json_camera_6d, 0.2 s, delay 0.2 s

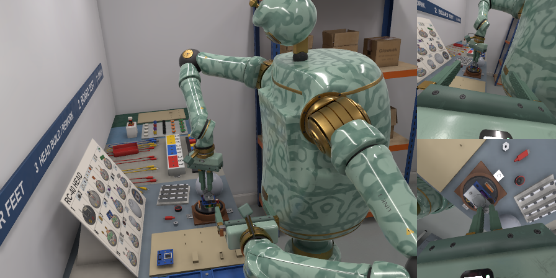R -6 162 1271, 6 93 37, -93 -8 36, 13. L 82 173 922, -13 -36 92, 99 -11 10, 110. Base. Camera 718, -7 -93 -37
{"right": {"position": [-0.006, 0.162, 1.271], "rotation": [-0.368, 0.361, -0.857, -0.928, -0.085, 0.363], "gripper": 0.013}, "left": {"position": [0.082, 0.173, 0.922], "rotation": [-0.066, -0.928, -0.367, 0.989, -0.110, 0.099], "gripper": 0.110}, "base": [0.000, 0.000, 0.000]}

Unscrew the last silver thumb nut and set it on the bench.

{"right": {"position": [-0.007, 0.162, 1.271], "rotation": [-0.369, 0.360, -0.857, -0.928, -0.085, 0.363], "gripper": 0.028}, "left": {"position": [0.082, 0.173, 0.922], "rotation": [-0.065, -0.928, -0.368, 0.989, -0.108, 0.100], "gripper": 0.110}, "base": [0.000, 0.000, 0.000]}
